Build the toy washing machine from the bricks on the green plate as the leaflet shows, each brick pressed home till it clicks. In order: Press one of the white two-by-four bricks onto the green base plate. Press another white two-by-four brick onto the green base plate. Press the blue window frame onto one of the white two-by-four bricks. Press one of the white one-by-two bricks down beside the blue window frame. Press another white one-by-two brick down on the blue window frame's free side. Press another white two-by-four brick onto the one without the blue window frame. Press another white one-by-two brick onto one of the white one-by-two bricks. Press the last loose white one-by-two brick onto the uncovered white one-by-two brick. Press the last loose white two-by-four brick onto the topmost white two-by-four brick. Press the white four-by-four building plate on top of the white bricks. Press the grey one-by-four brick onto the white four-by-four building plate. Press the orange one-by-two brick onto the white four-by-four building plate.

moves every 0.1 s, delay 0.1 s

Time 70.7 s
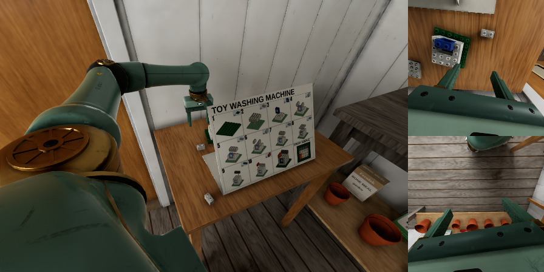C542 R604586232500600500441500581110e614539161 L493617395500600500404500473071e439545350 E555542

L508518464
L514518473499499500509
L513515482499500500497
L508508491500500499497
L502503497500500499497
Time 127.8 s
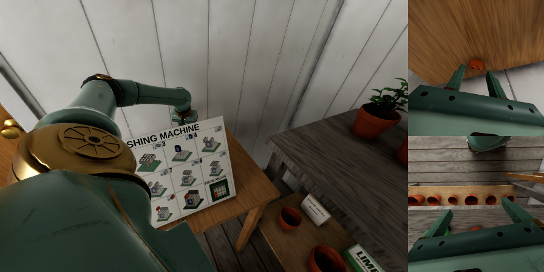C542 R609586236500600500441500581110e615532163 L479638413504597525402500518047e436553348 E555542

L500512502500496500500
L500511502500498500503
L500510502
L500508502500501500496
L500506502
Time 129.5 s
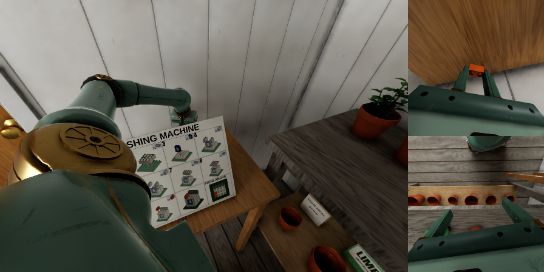C542 R609586236500600500441500581110e615532163 L477637411505597526402500520030e433552347 E555542

L467471456499531500500
L464473455499532500500e459461468
L461476456499533500500
L457479456499533500500
L455481457499533501500
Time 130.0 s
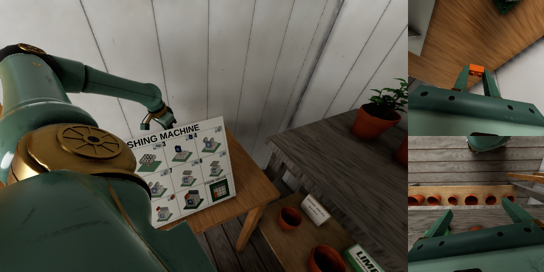C542 R609586236500600500441500581110e615533164 L461624389518596520427499569030e412531332 E555542

L454483459499533501500e471485456
L452486460499531501500e472493454
L454493462499523500500
L458500465499514500500
L467507473499507500500
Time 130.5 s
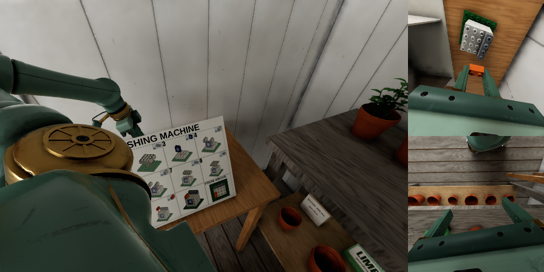C542 R609586236500600500441500581110e615533164 L438615368525597508472499596030e398523308 E555542

L476509481
L486508490
L492505495
hold
hold
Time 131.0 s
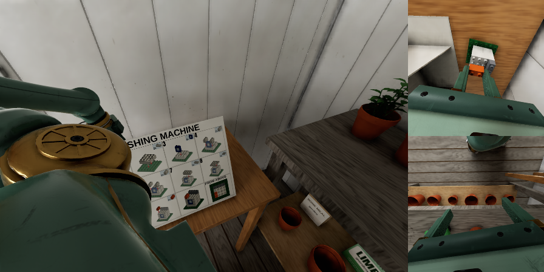C542 R609586236500600500441500581110e615533164 L427619358525597505478500598030e394524300 E555542

L500500500
hold
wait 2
L501502500
L501506500500501499500
L501511500
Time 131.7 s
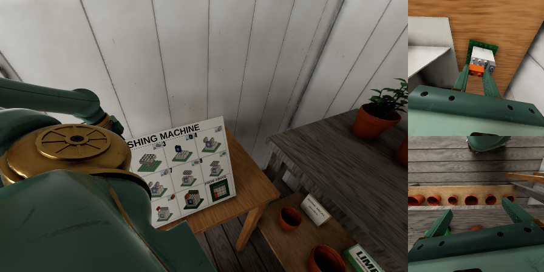C542 R609586236500600500441500581110e615533164 L427620358525597505478500598030e394524300 E555542

L500514500
L500512499
L500508499
L500505499
L500504500
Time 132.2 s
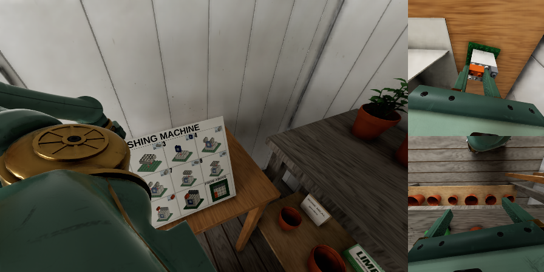C542 R609586236500600500441500581110e615533164 L427626358526596505479500598030e394527302 E555542

L499506500
L499507500
L499508500
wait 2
L499504500
L499500500
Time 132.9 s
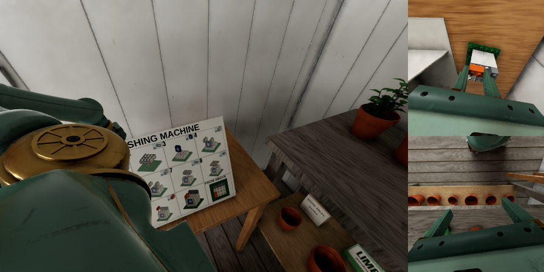C542 R609586236500600501441500581110e615533164 L427627359526596506479499598030e394528303 E555542

L499498500
L500497500
hold
hold
hold
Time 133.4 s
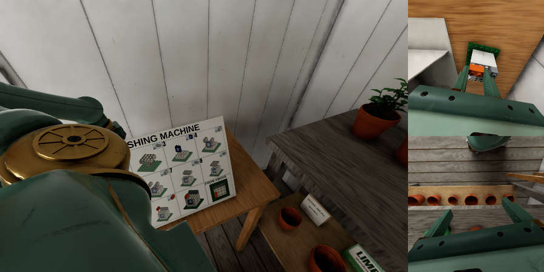C542 R609586236500600500441500581110e615533164 L427626358526596505479500598030e394527302 E555542

hold
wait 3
L499501500
L499503500
L500505500
L500507500
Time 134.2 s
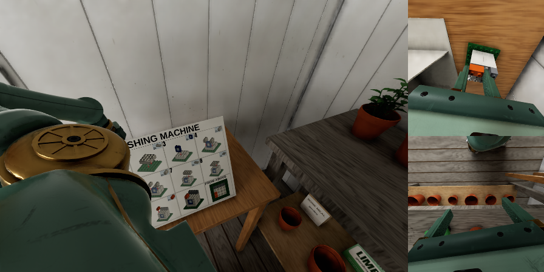C542 R609586236500600500441500581110e615533164 L427626358526596505479500598030e394527303 E555542

L500508500
hold
L500508500500500501500
hold
hold
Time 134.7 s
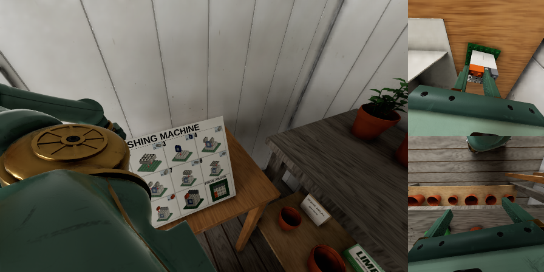C542 R609586236500600500441500581110e615533164 L427627359526596506479500598031e394528303 E555542

L500502500500500500509
L500500500e499502498
Le499502498
L500500500500500500515
L500499500500500500509
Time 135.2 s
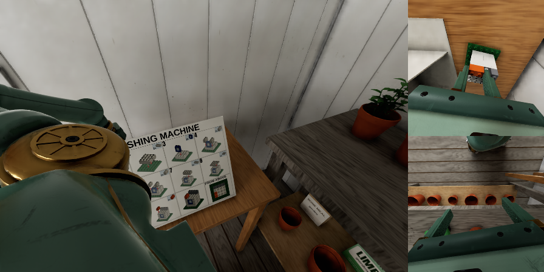C542 R609586236500600500441500581110e615533164 L427627358526596506479500598044e394528302 E555542

L500499500500500500497
hold
L500499499500500500497
L500496499
L499492500
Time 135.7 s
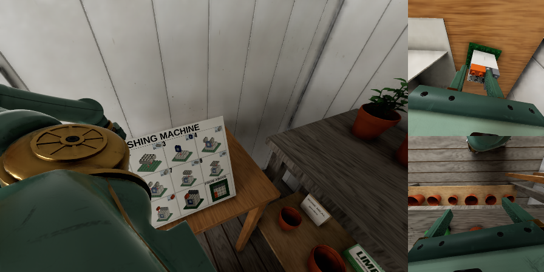C542 R609586236500600500441500581110e615533164 L427627358526596505479500598040e394528302 E555542

L499488500
L499484499
L500476499
L500468500500500500540
L500464500500500500540
